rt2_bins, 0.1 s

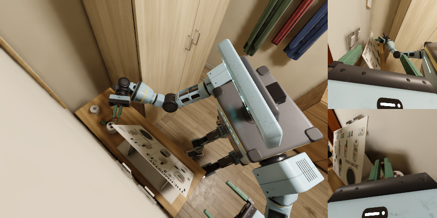R 656 -258 149, 35 93 -3, 93 -35 6, 13. L 362 235 337, 44 -89 -7, -90 -44 4, 110. Base. Camera 568 166 921, -19 -45 -87, -95 30 6

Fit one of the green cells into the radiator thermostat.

0 130 129 125 132 130 128 255 128 128 128 128 128 128 0 128 128 128
